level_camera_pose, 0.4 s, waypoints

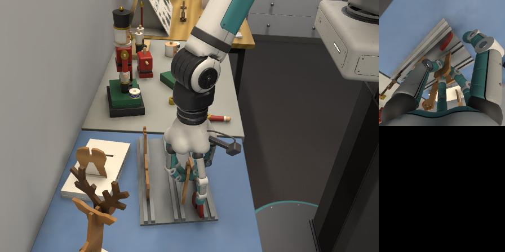R 29 553 616, 0 100 0, -100 0 -4, 5, tips 0 -6 146, 70 -23 147, 7 11 144, -7 11 144, -70 -23 147. Base. Camera 637, 3 57 82, 100 -6 0
R507638404500600500400500496005t500500500i500500500m500500500r500500500l500500500 B500500500

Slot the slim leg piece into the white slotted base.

R507640404500600500400501496010t500497500m501502500r499502500
